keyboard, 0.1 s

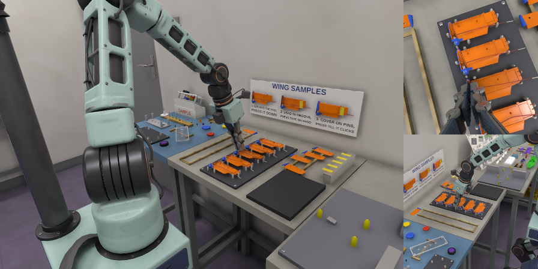R 106 388 823, 28 94 17, 60 -3 -80, 2. Base. Camera 423, -3 38 92, 100 7 0

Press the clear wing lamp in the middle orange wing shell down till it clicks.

> x2
